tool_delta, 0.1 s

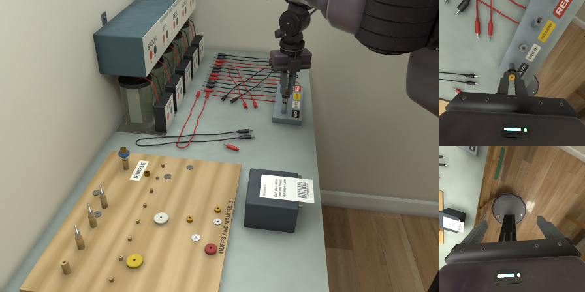R 462 313 857, 0 100 0, 95 0 30, 110. L 209 533 1053, 1 100 1, 98 -1 20, 12. Base. Camera 635, 1 58 82, 100 -1 0

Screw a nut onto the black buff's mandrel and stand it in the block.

R500500500 L500501505500500500488 B500500500
